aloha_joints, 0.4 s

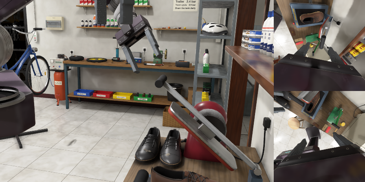R joints 17 -5 95 0 90 -17, 311 -264 601, 0 0 -100, 0 -100 0, 110. L joints -14 40 73 48 63 23, 505 -107 480, 1 -69 -72, 50 -62 60, 77. Torso joints 924. Camera 50 -794 584, 51 83 -23, 85 -52 2
[-0.253, 0.703, 1.270, 0.842, 1.100, 0.409, 0.70, 0.297, -0.086, 1.656, 0.000, 1.571, -0.297, 1.00, 0.924]

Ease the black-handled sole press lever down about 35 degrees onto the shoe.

[-0.259, 0.747, 1.301, 0.974, 1.030, 0.348, 0.70, 0.298, -0.087, 1.657, 0.000, 1.572, -0.297, 1.00, 0.924]
